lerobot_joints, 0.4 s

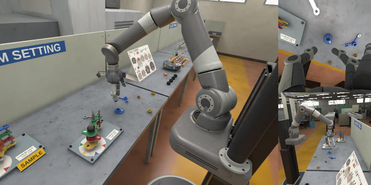R joints 23 34 34 102 -43 68 62, 576 12 992, -10 -6 -99, 52 -85 0, 46, tips 0 -36 176, 30 125 157, 0 34 178, -30 121 160. Torso joints 796. Base. Camera 37 608 1482, 47 -73 -50, -81 -58 9
{"j1.pos": 23.3, "j2.pos": 33.6, "j3.pos": 33.9, "j4.pos": 102.4, "j5.pos": -43.4, "j6.pos": 67.7, "j7.pos": 62.0, "grip.pos": 30, "thumb_x.pos": 0.0, "thumb_y.pos": -35.8, "thumb_z.pos": 175.8, "index_x.pos": 30.3, "index_y.pos": 124.6, "index_z.pos": 157.0, "middle_x.pos": 0.0, "middle_y.pos": 33.9, "middle_z.pos": 178.2, "ring_x.pos": -30.3, "ring_y.pos": 121.2, "ring_z.pos": 160.2, "t1.pos": 795.8, "forward.pos": 0.0, "left.pos": 0.0, "turn_left.pos": 0.0}

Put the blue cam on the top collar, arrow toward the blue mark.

{"j1.pos": 21.7, "j2.pos": 40.2, "j3.pos": 30.0, "j4.pos": 102.8, "j5.pos": -46.3, "j6.pos": 59.7, "j7.pos": 63.4, "grip.pos": 31, "thumb_x.pos": 0.0, "thumb_y.pos": -36.1, "thumb_z.pos": 175.7, "index_x.pos": 30.3, "index_y.pos": 124.6, "index_z.pos": 156.9, "middle_x.pos": 0.0, "middle_y.pos": 33.7, "middle_z.pos": 178.2, "ring_x.pos": -30.3, "ring_y.pos": 124.9, "ring_z.pos": 156.5, "t1.pos": 795.9, "forward.pos": 0.0, "left.pos": 0.0, "turn_left.pos": 0.0}
